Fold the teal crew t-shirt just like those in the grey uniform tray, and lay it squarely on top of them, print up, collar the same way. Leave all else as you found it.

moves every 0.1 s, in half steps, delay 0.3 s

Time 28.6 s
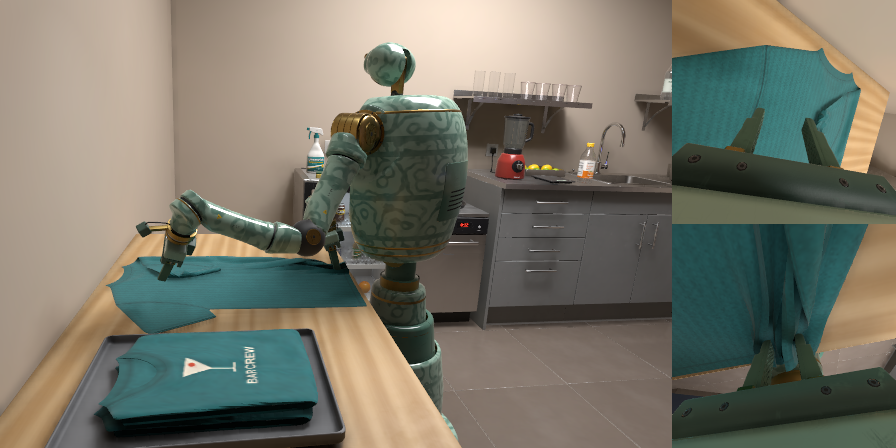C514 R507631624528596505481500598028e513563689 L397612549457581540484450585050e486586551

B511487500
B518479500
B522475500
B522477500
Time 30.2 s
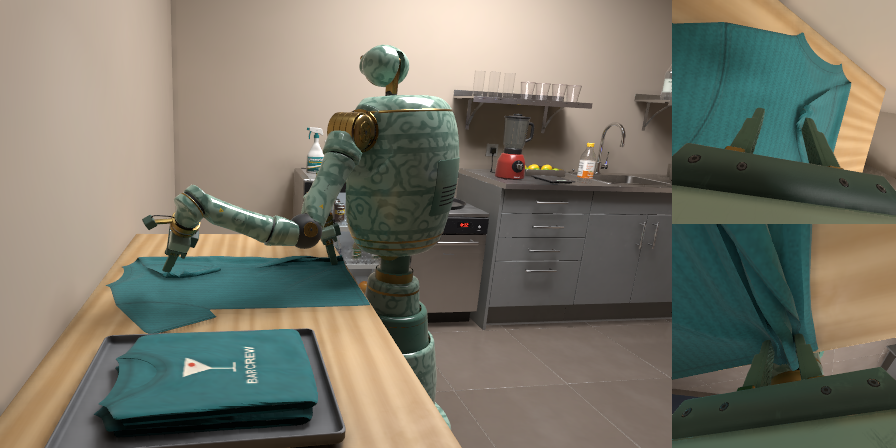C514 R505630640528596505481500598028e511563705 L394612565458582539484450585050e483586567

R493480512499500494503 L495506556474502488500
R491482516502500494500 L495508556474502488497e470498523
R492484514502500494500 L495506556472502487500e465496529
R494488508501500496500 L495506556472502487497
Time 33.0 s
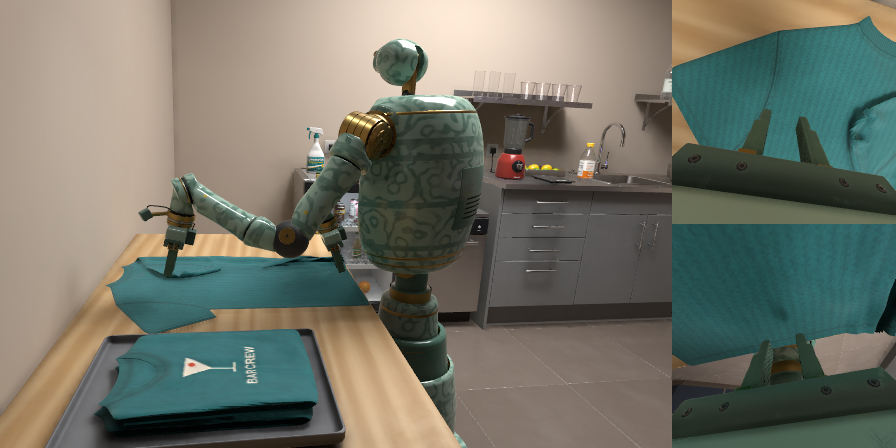C514 R510624602534594507482500598031e516559668 L398616553479598496482500598034e476584540

B471530499
B474528499
B476525500
B478522500
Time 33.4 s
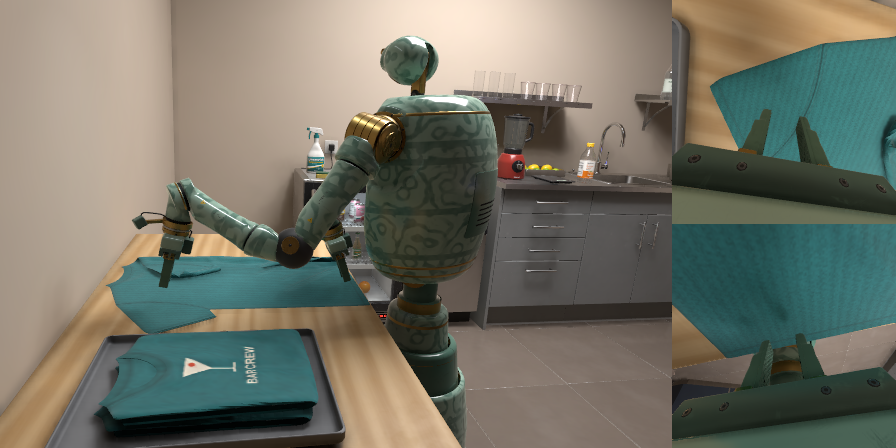C514 R514624584534594507482500598031e519559649 L402616535479598496482500598034e479584521

B481519500
B485516500
B488512500
B492509500
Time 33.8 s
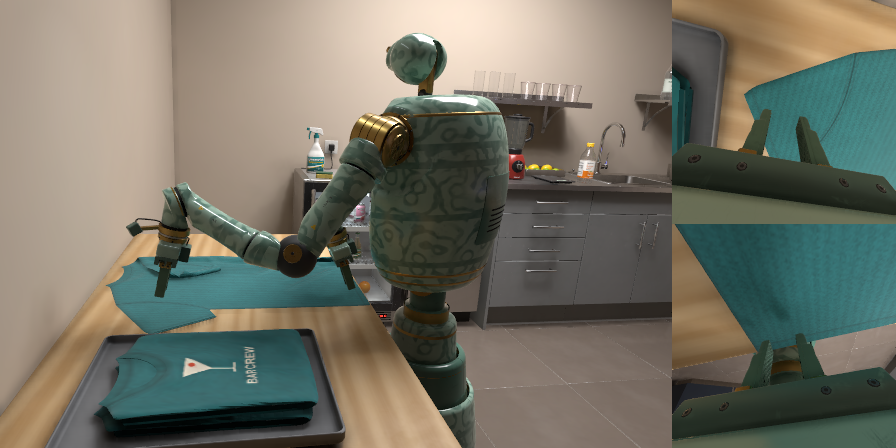C514 R516624570534594507482500598031e522559635 L404616521479598496482500598034e482584506

B496505499
hold
hold
hold
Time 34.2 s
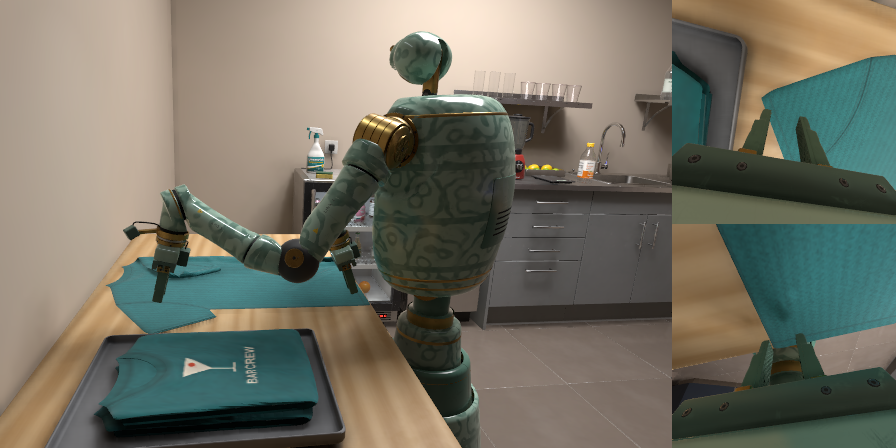C514 R517624563534594507482499598031e523559627 L405616514479598496483500598034e483584499

hold
hold
R503506500 L500516497
R504512498499500502500 L499532494
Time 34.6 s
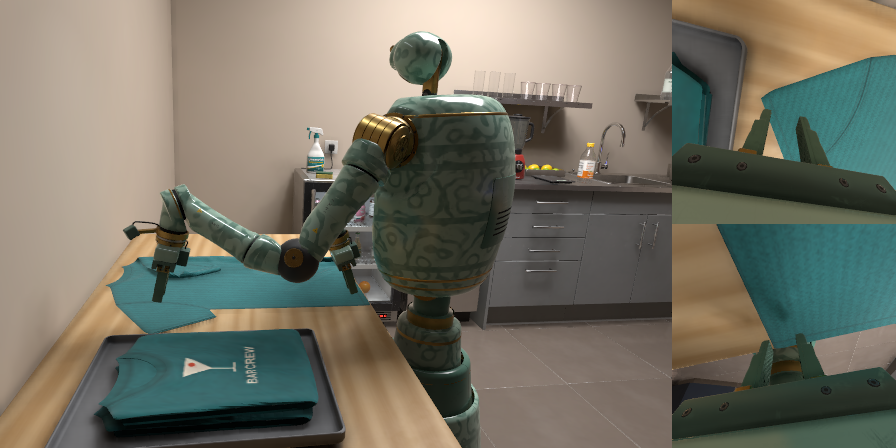C514 R517624564534594506482500598031e523559627 L405616515479598496483500598034e483584499

R505516496499500504500 L498546489
R506518495499500504500 L500550487
R506518495499500504500 L498548489
R505516496 L499540492
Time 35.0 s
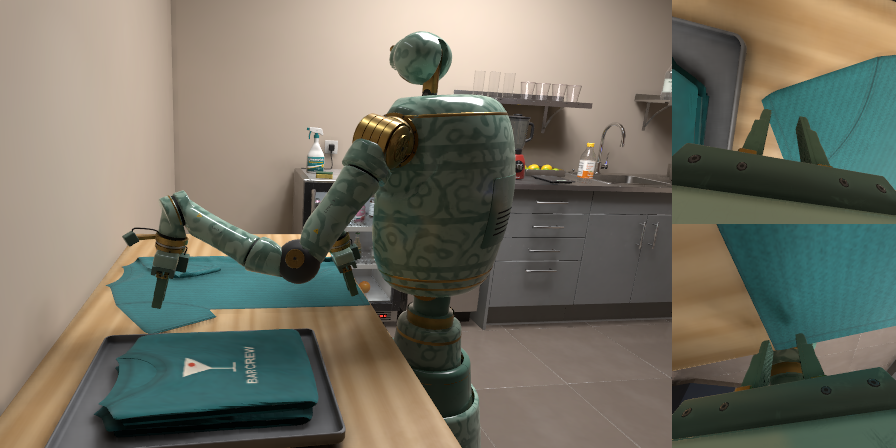C514 R518626563533594506482500598031e524559627 L405620514479598496482500598034e484584498

R503514500 L499528494
R502514501 L501518498
R502512501 L502512501
R500512500 L502512501
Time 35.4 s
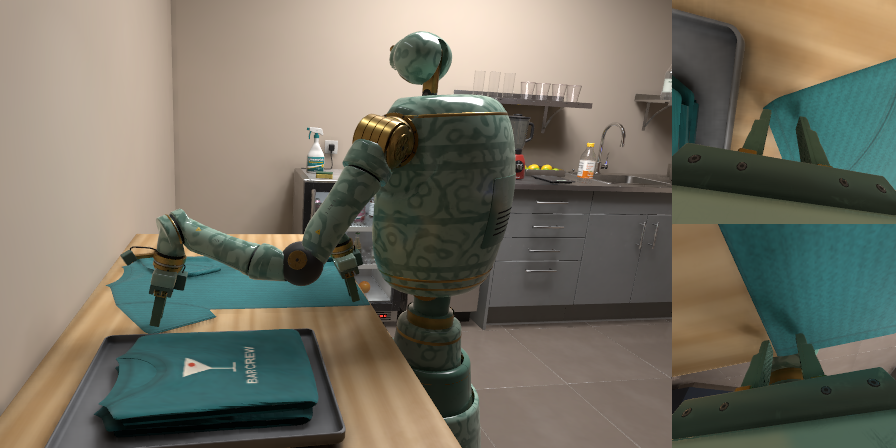C514 R519629563531595506482500598031e525562626 L404630512479598496483500598034e485585497

R500510500 L500510500
R501508498 L500506500
L500504500
hold
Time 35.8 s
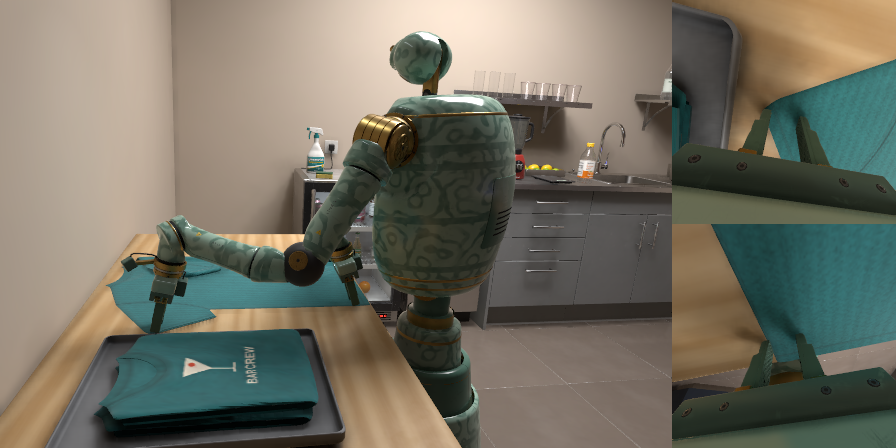C514 R519632563531595506482500598031e526563626 L404633512479598496482500598034e486585497

hold
R502506501 L499504502
R500506503499500502495 L500504503501500498494
R499506504 L499504504
R501506506498500499494 L500504507500500500495
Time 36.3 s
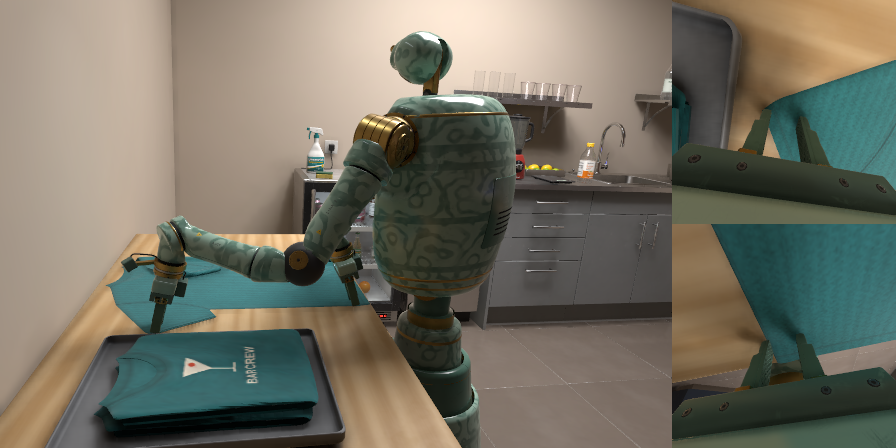C514 R519632563531595506482499598031e526563625 L404633512479598496483500598034e486585497

R500506507 L500504507
R500506507500500500496 L500504507500500500495
R501508508 L500504507
R501508508500500500496 L500504507501500498495
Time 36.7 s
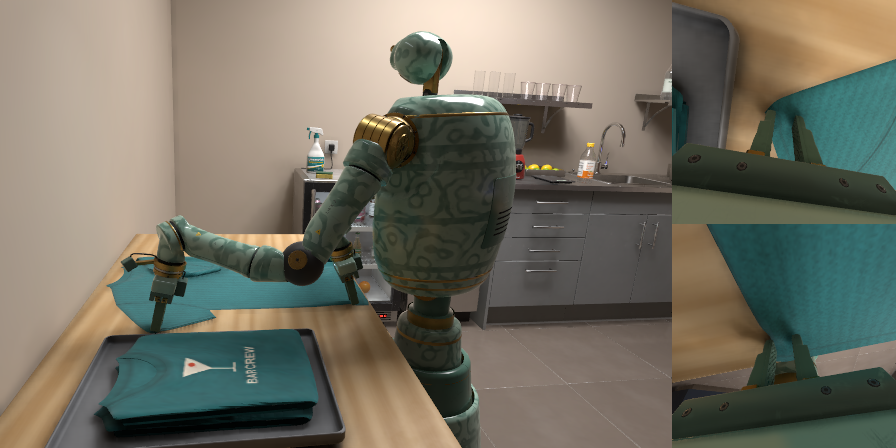C514 R518632563530595506482500598022e526563626 L404633513479598496483500598024e485585497

R499506512 L500504510
R499506512500500500493 L499504512500500500493
R499508512500500500493 L500504510500500500493
R500508507 L500504507502500501495
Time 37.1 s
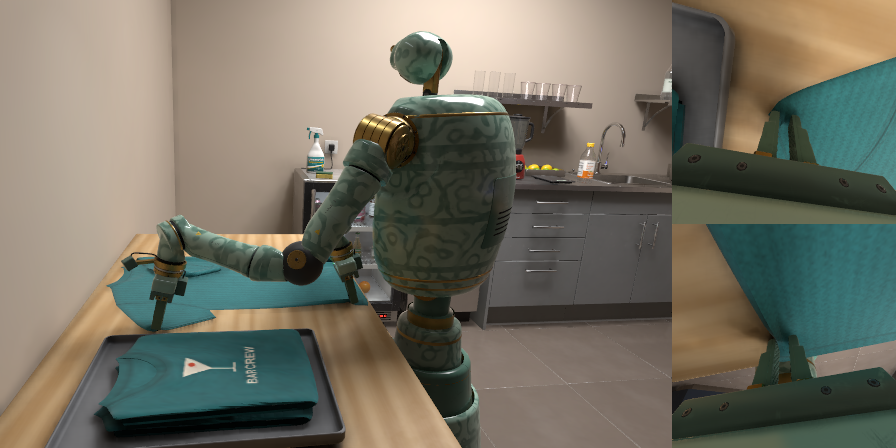C514 R518632564530595505482500598014e526563628 L404633514480598496483500598014e485585498

hold
hold
hold
hold
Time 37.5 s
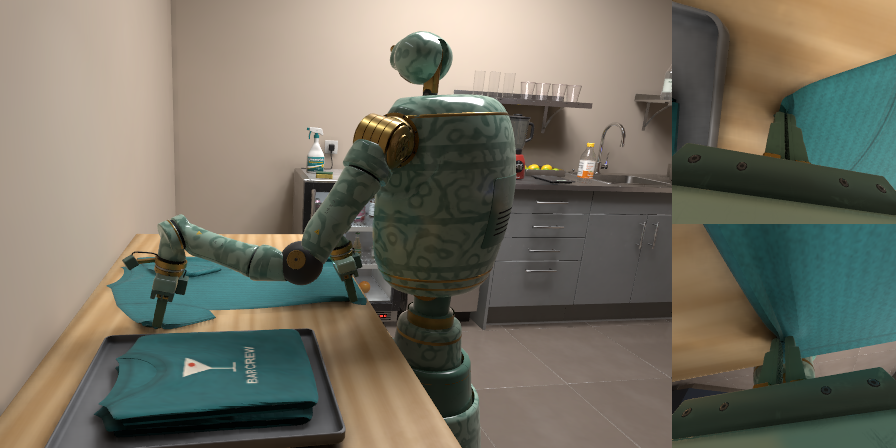C514 R518632565530595505482501598005e526563629 L404633515479598496482500598002e485585499

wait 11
R500500503 L500494500500500497500
R500492500498502499500 L500482500497500498500
R501484498492502497500 L500470500
R500478500490500497500 L500464503496500499500
R500476503487500498500 L501458506494500498500
R499476504485500496500 L499454512494500498500
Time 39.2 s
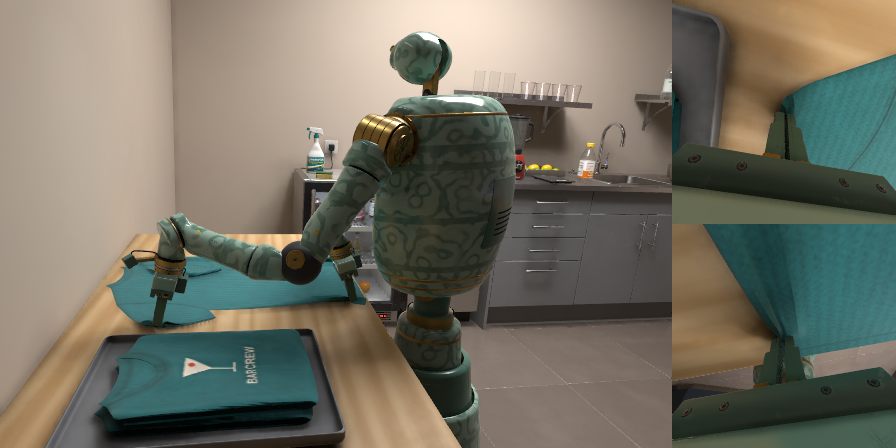C514 R518631565530595505482501598005e526563629 L404631515480598495482501598002e484585499

R501474508482500497500 L498450516493498500500
R500472510482500497500 L497448520493498500500
R499472514482500497500 L496444525491500498500
R498472516481500496500 L494444531492500497500
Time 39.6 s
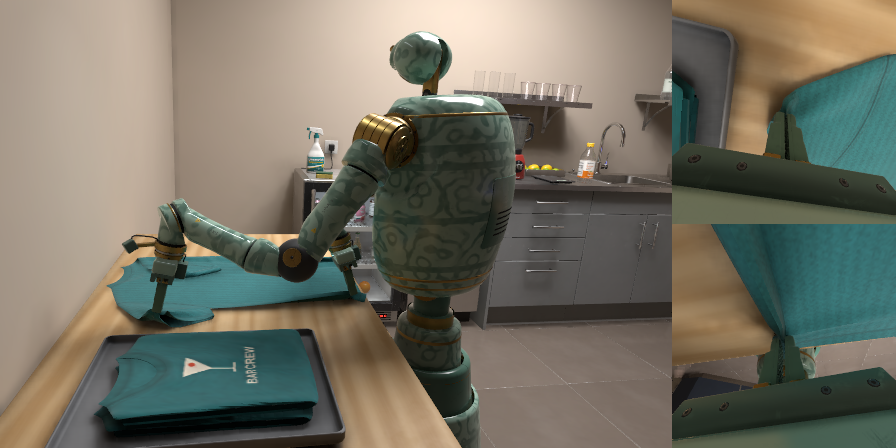C514 R518627566533594496483510598005e526562634 L404623516481598492483505598002e482585501

R497474518480500497500e521512541 L493444540491500498500
R497476520480500497500 L492444547490500497500
R499478522481500496500 L493446552490500497500
R497480520484500495500 L492452554491500498500
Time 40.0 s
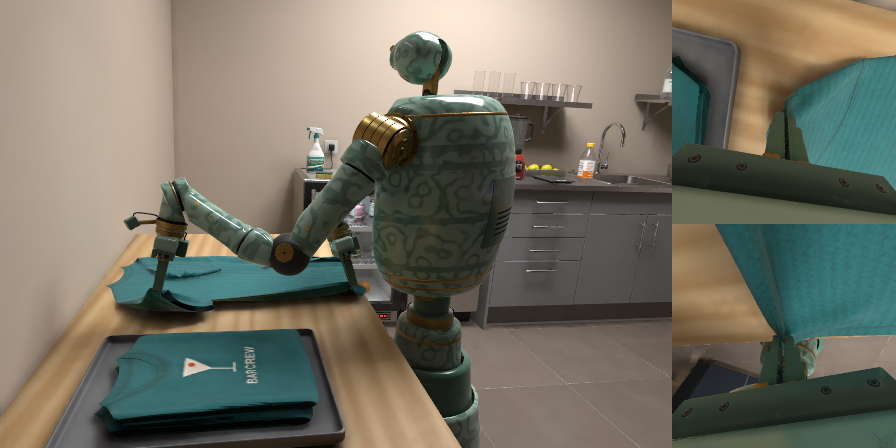C514 R517620569535592482483525595005e530563645 L402611522482597486482511598002e476583511

R498488513490500497495 L493472535
L498488513497500500500
L501498498
hold
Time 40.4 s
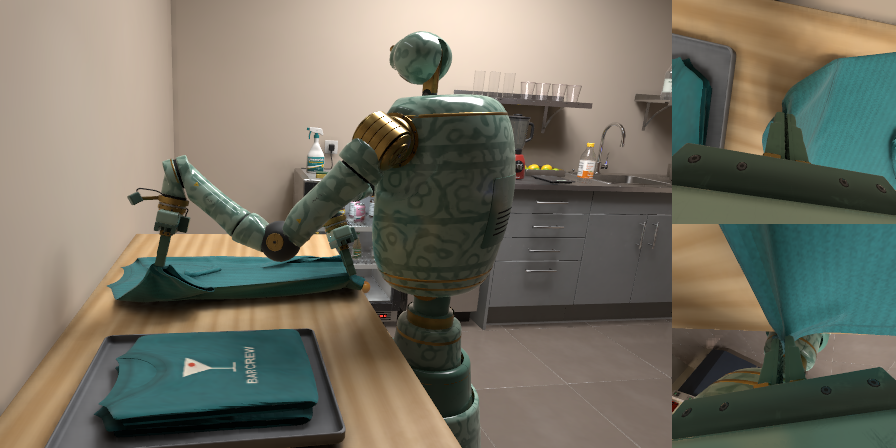C514 R517616573537588471484537592005e533564651 L401601532483597480482517597002e472580522

hold
R502500501
hold
hold
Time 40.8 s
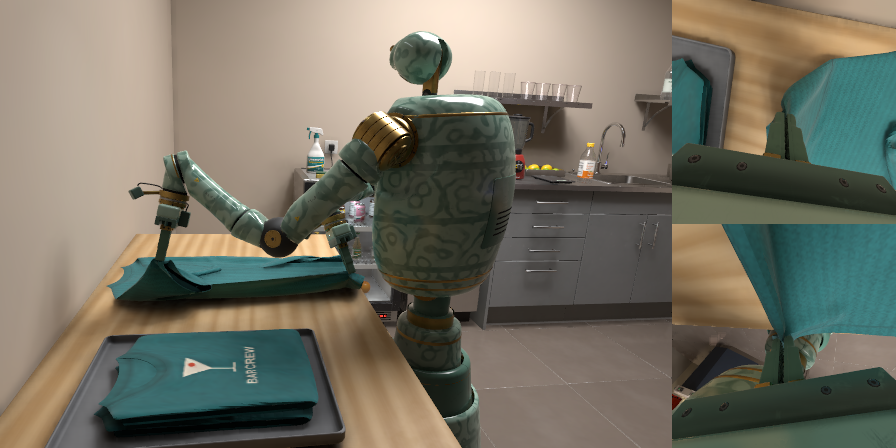C514 R516615573537588470484538591003e533565652 L400600533483596479482518597002e471579525

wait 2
B502497500
B507492500
B514486500
B519481500
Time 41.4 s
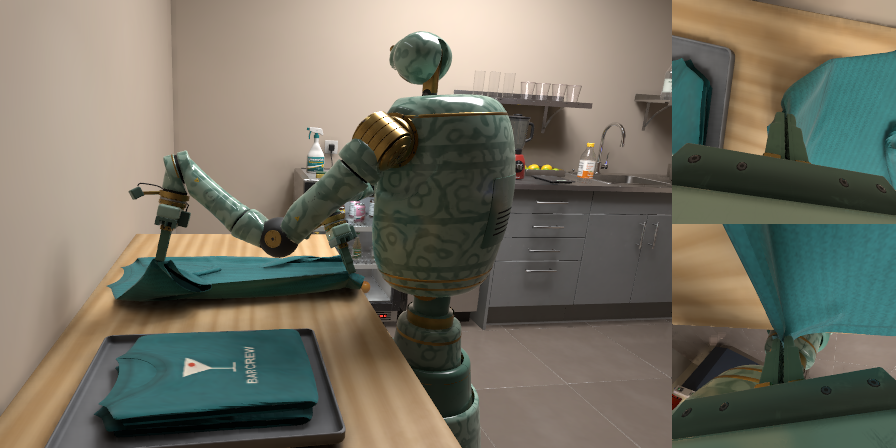C514 R516616573537588470484538591003e533565652 L400600533483596479482518597002e471579525

B523477500
B524476500
B523477500
B520479500
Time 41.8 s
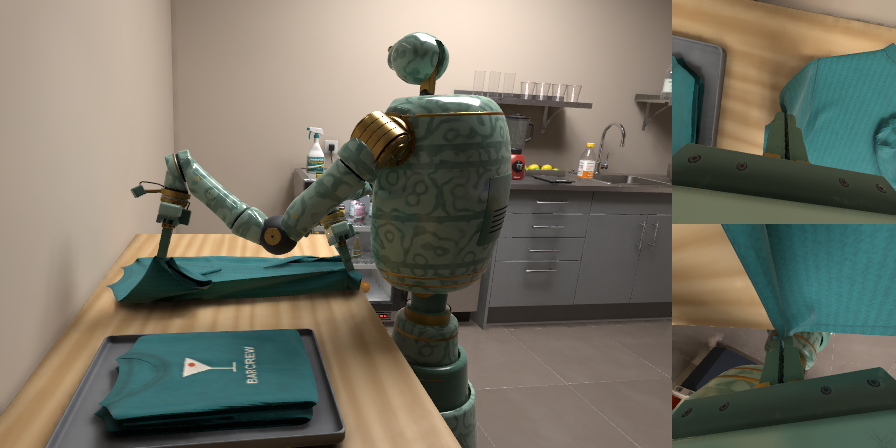C514 R515616580537588470484538591003e532565659 L399600540483596479482518597002e470579532

B516483500
B511489500
hold
hold
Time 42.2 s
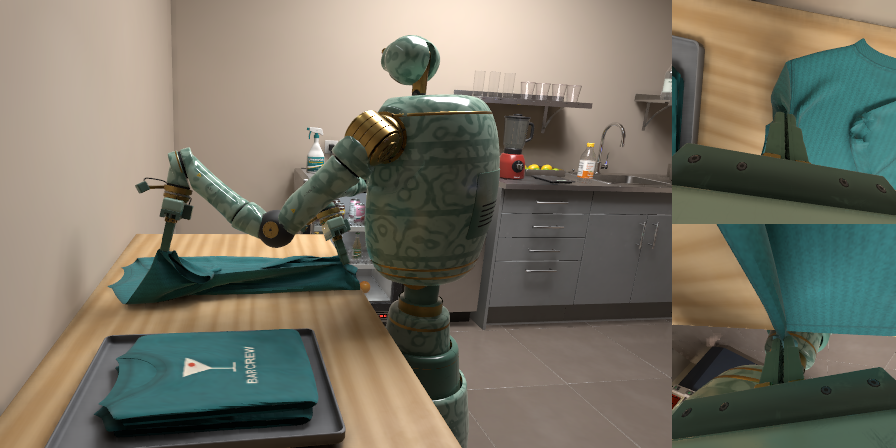C514 R513616594537588469484538591003e530565672 L396600554483596479482518597002e467579545

hold
hold
hold
hold
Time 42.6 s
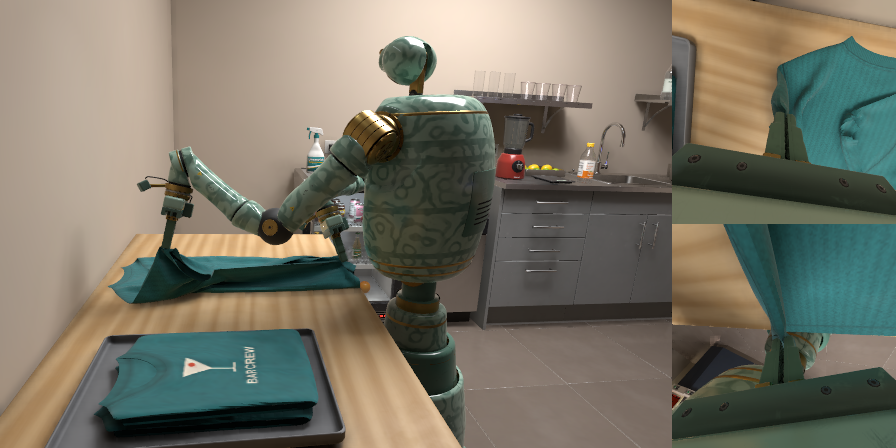C514 R512616598537588469484538591003e529565676 L396600558483596479482518597002e467579549

hold
hold
hold
hold
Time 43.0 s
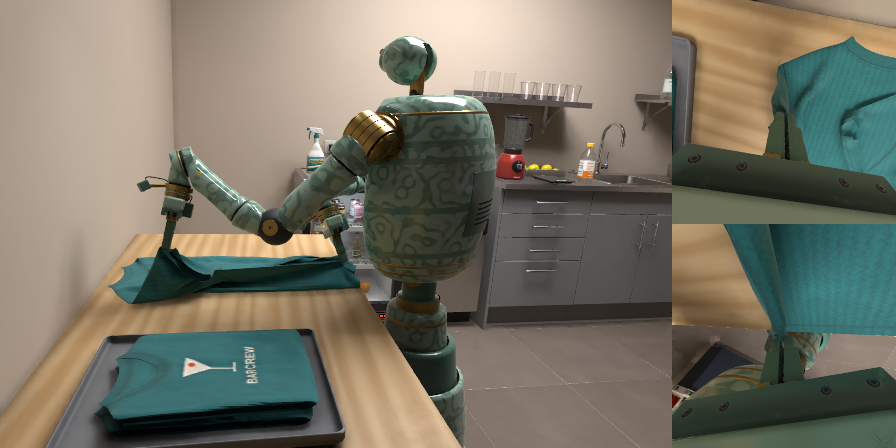C514 R512616597537588470484538591003e529565676 L396600557483596479482518597002e467579549

hold
hold
hold
hold
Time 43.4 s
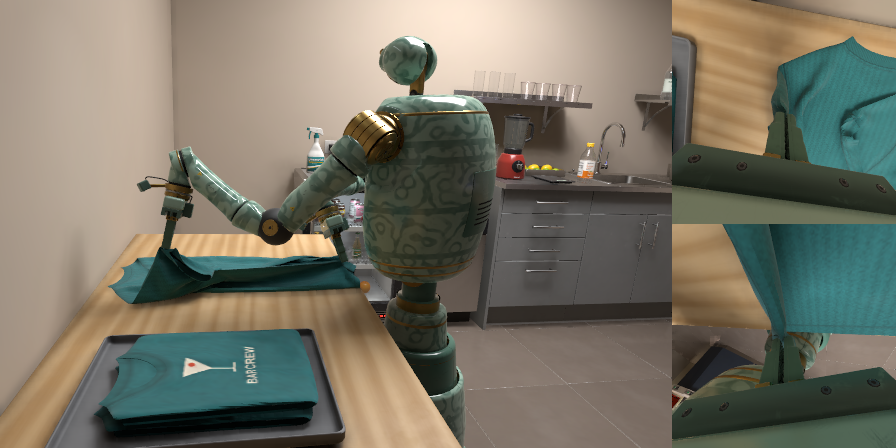C514 R512616597537588470484538591003e529565676 L396600557483596479482518597002e467579549

hold
R502502501496500499500 L500478520498502503500
R504504505493500500500 L498458539494502508500
R503506510491500498500 L495448556493502510500e494486564
R500508510491500498500 L491450561493502510500e495482566
R498510509491500498500 L487464570494504511500e494480558
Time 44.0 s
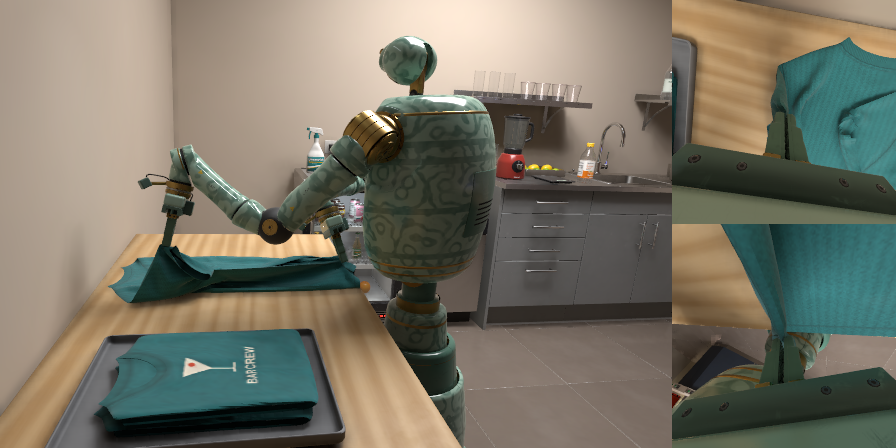C514 R512616597538587468484540590003e529565676 L396597560481596478483519597002e466579550

R500512510490500500500 L486482578494504511500e492480537
R501512508490500500500 L486504585494504511500
R500512510491500498500 L486520588494504511500
R498512509491500498500 L486538585494504511500
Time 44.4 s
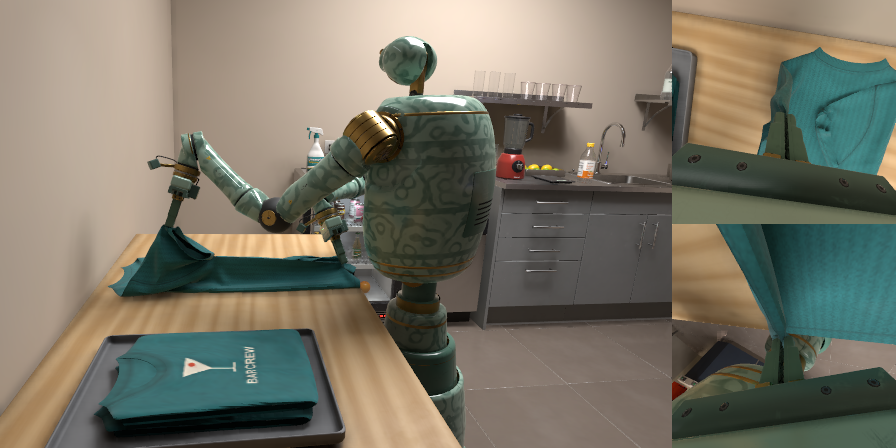C514 R512618600539584463484546588003e533568679 L393589573474593474483522596002e465575563

R498512509490500497500 L485548579494504511500
R500512507490500497500 L488558572496504509500
R501514506491500498500 L489560564496504509500
R501514506492500501500 L492564554496504512500
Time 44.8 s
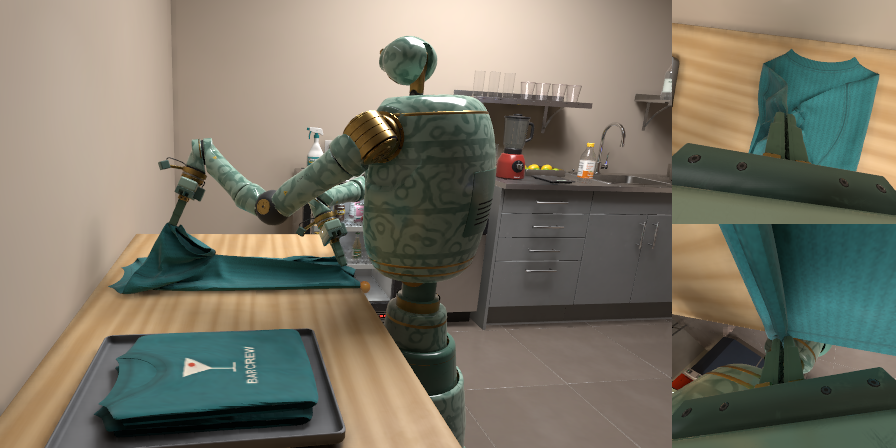C514 R512621602540581456485553584003e537571681 L390595593466589469484527595002e462570568

R501514506490500500500 L492566547496504512500
R499514504491500498500 L494568538496504509500
R499512504491500498500 L496566532496504509500
R500514503491500498500 L497564523496504509500
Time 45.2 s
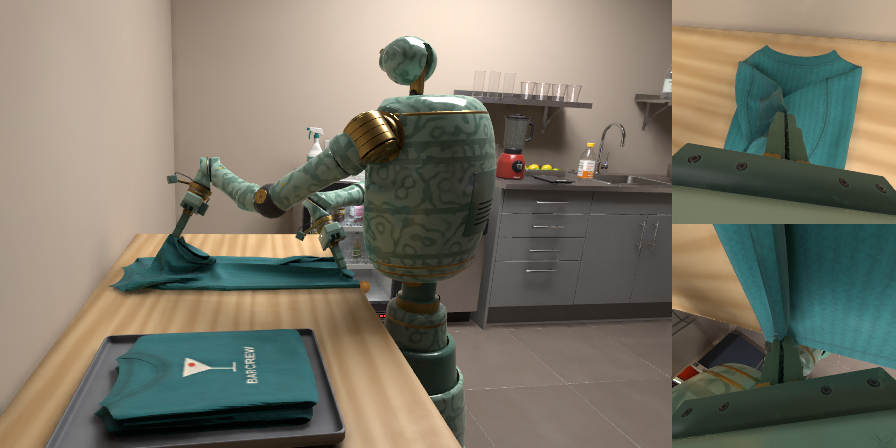C514 R512623603540578452485558580003e540573681 L388607603460585466483529594002e461568571

R502514504491500498500 L500558517494504511500
R500514503491500498500 L500546510494504511500
R500512503491502498500 L500532507496504509500
R500508500 L500516503496502505500
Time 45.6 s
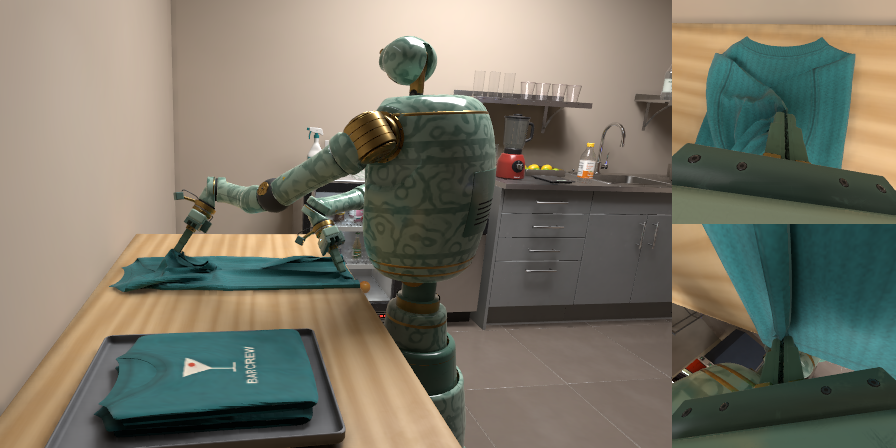C514 R511626604541574447486563576003e542576681 L387620610453581464483532593002e462565577

R501504498497500500500
R501500498
hold
hold
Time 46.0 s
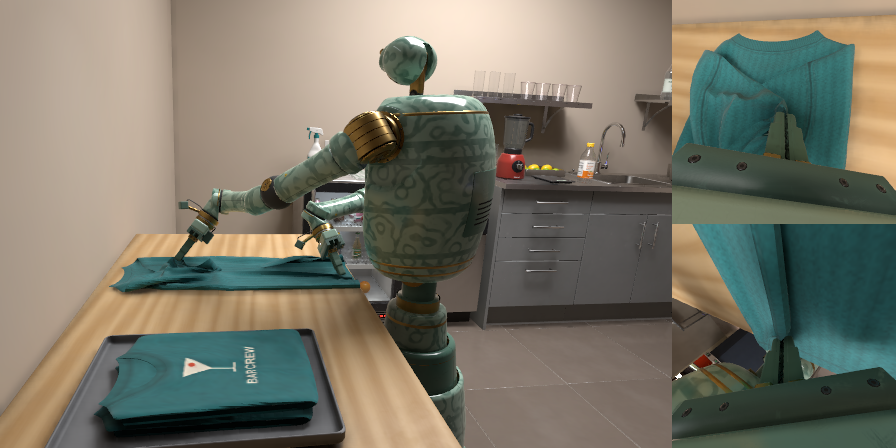C514 R511629604542571443487567573003e544578680 L387625611448577462483534592002e464564582

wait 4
R500496503500500500511 L499498502500500500512
R500494507500500500519 L499496504500500500520
R499492512 L502492511
R498490516500500500504 L505488514500500500504
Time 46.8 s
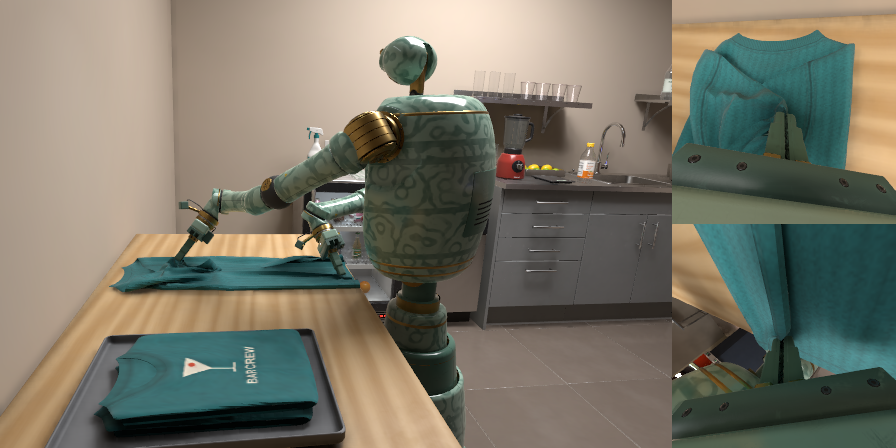C514 R511628604542571443487567573003e545578680 L387626611449577462483534592005e464564582

R496490522 L508484516
R495490529 L512482514
R494488538509500502500 L519474512506500499500
R492482544518500503504 L527464508510500497504e501536458
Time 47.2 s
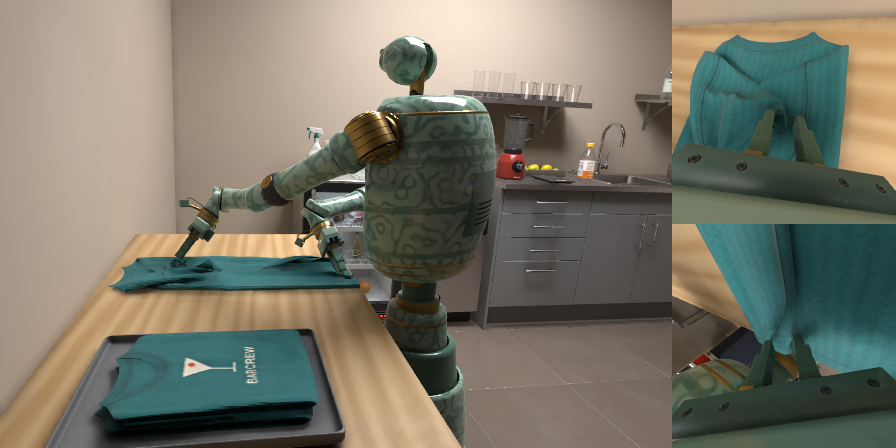C514 R511627607542571443487567573026e545577682 L387624613449577462483534592026e464562584

R491476548526500505500 L537452501515498496500
R492472554532500504500 L547444491518498496500
R491470558536500505500 L553438480522498494500
R490470560536498505500 L557436471523496493500
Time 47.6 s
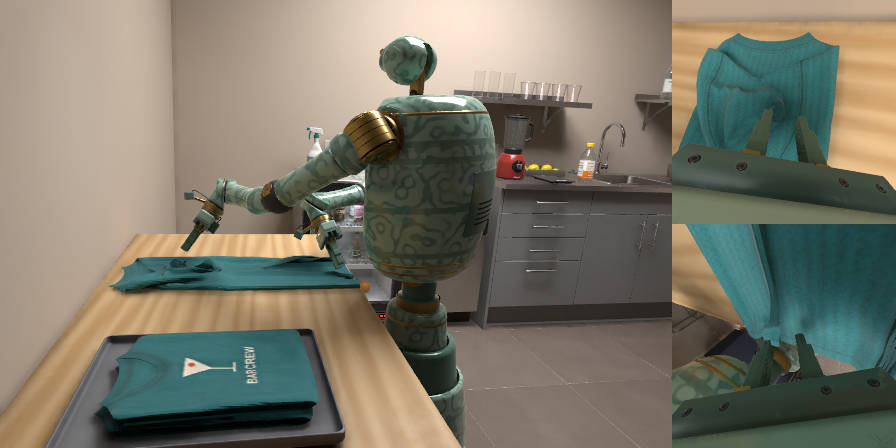C514 R509624615540576449486561578030e544573687 L391618616450579466484530594030e465567580

R490472560535498507500 L558436463524496491500
R491476556535500507500 L557442461524496491500
R493480550534500505500 L551452463522496491500e542534497
R494484538532500504500 L537464468518496493500e535524504
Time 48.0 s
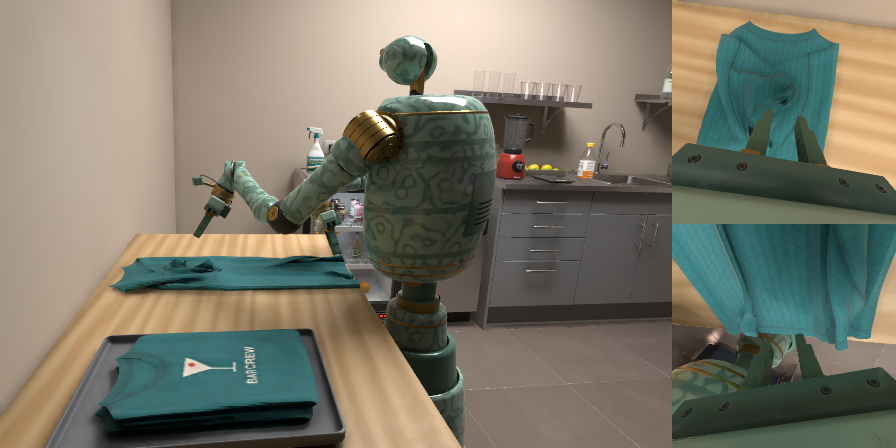C514 R507618628537588470484538591030e540562693 L403605612453586479484515598030e471578570

R496490522520500503500 L520480480511498496500
hold
hold
hold
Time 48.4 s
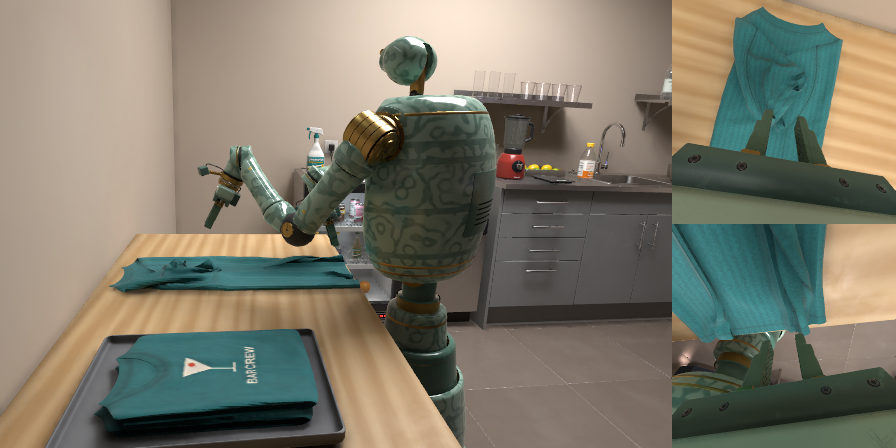C514 R505614637533594491483516597030e535553696 L412596605458590492482500598030e479585569

hold
hold
R501498498
hold
hold
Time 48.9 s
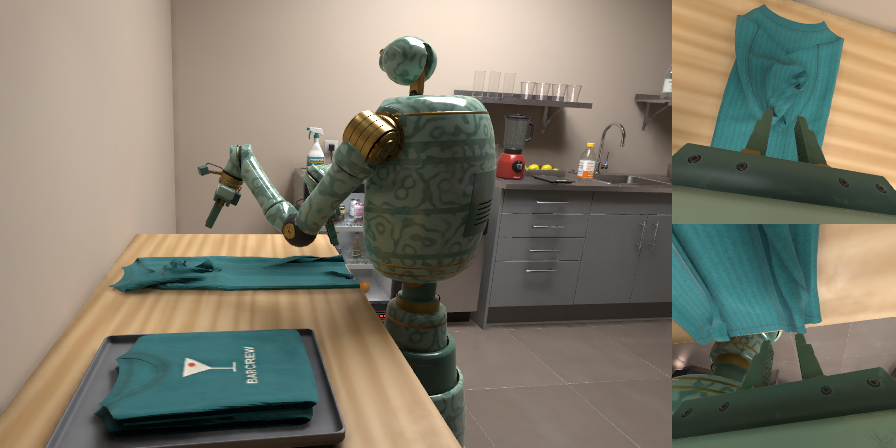C514 R505614637533594492483514597030e534551696 L412596605459591492482500598030e481586569

R501500498
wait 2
R502508504502500507503
R503516510504500515500e523520510
R505524514506502522500
R504528515508502526500
R502532517507502528500
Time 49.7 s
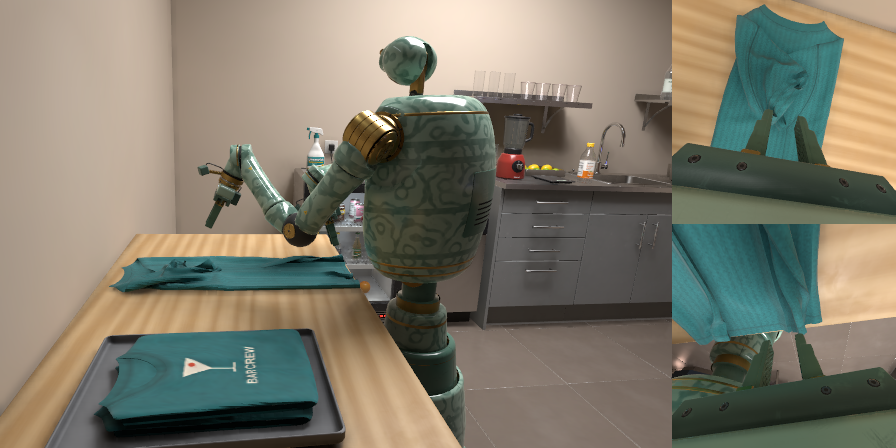C514 R505615637531595492482514597032e535552696 L412596605459591492482500598030e481586570

R502530517507502528500
R504526515506500525500
R503520512506500519500
R502512507
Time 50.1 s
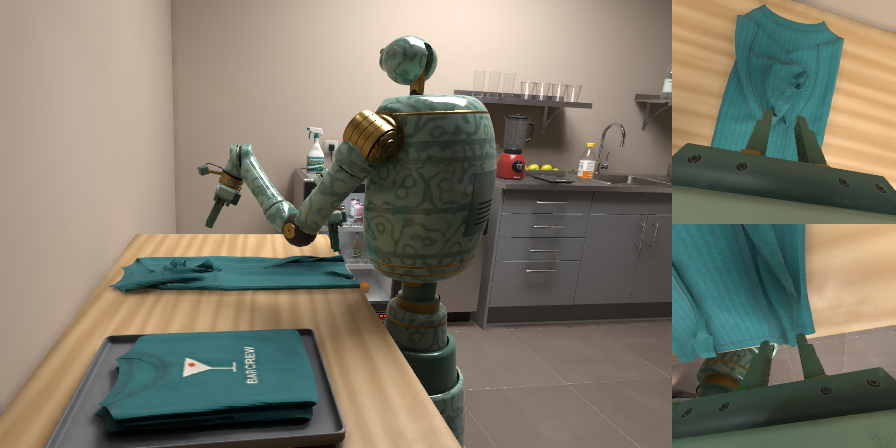C514 R506620641514599497482506598033e542557699 L412596605459591492482500598030e481586569

R502504501502500504500
hold
hold
hold
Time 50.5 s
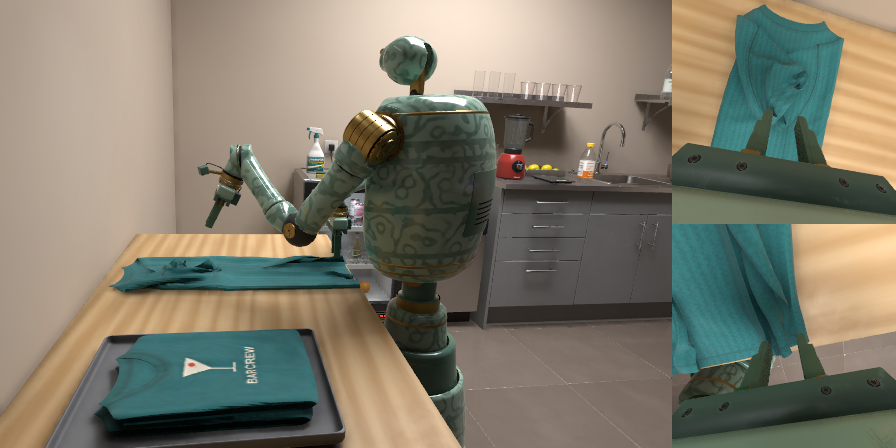C514 R506625643501600500482500598033e548561702 L412596605459591492482500598030e481586569

hold
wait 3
R502508501499502502500
R504518501
R507522500
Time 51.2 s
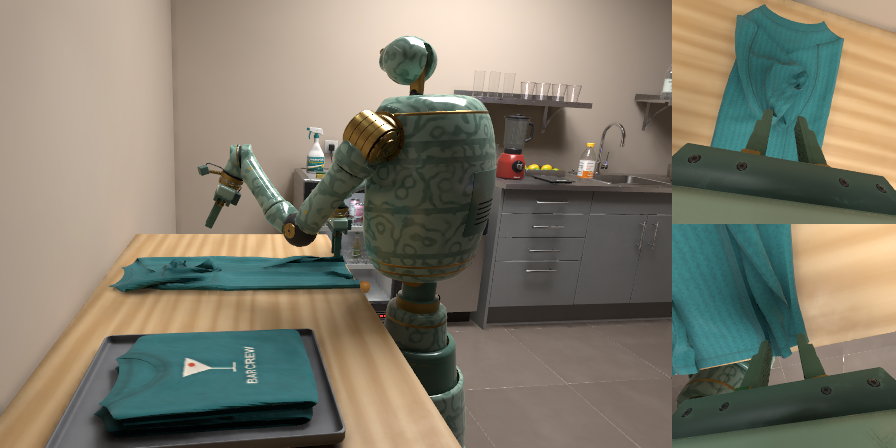C514 R506625643500600500482500598033e548561702 L412596605459591492482500598030e481586569

R507520498
R504514498
R501506498
hold
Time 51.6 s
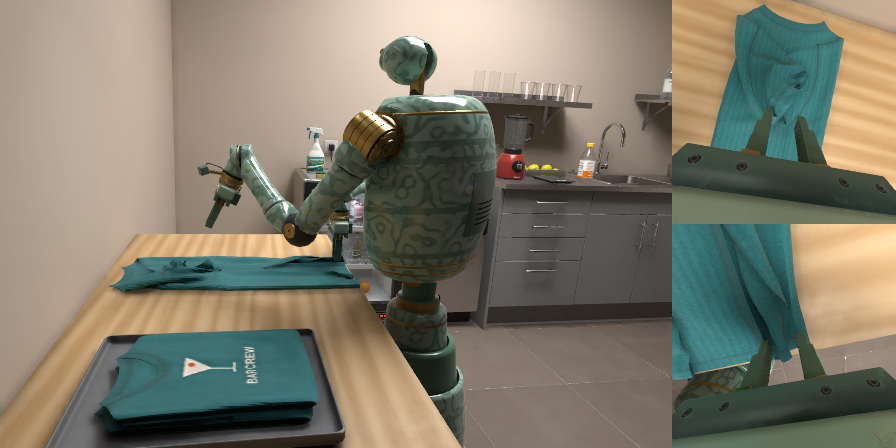C514 R507628643500600500483500598033e549563701 L412596605459591492482500598030e481586569

hold
R501500498500500500493
hold
hold
hold
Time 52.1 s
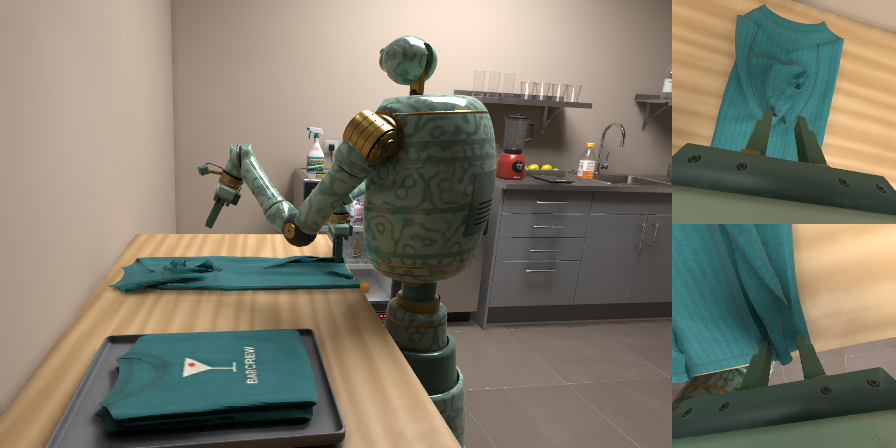C514 R507630643500600500483500598032e550564701 L412596605459591492482500598030e481586569

R500500500500500500494
hold
hold
hold
